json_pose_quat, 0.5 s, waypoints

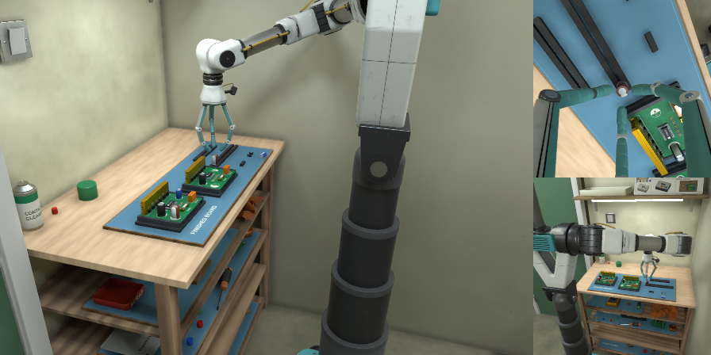R 507 -361 76, 0 0 -100, -51 86 0, 30, tips 0 -22 199, 19 11 199, -19 10 199. Base. Camera 17 828 567, 23 -88 -42, -96 -27 3
{"arm": {"position": [0.507, -0.361, 0.076], "rotation": [0.001, 0.262, -0.965, 0.000], "gripper": 0.030, "thumb": [0.000, -0.022, 0.199], "index": [0.019, 0.011, 0.199], "middle": [-0.019, 0.010, 0.199]}, "base": [0.000, 0.000, 0.000]}

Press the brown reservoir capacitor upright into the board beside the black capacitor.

{"arm": {"position": [0.507, -0.361, 0.048], "rotation": [0.003, 0.262, -0.965, 0.000], "middle": [-0.018, 0.010, 0.199]}}
